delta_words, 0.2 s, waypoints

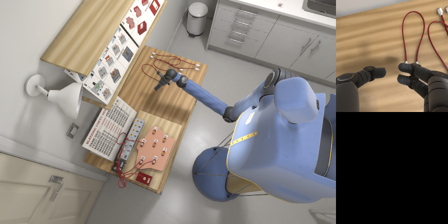R -72 1536 866, -33 92 21, 63 5 78, 26, tips 0 -25 159, 15 24 160, -15 24 160. Base. Camera 2438, 0 93 38, 100 0 0

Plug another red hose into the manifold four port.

R right 10 down 18 away 53 tipnear 5 cw 5 tipright 7 open 1t500500500i500500500m500501499 B500500500
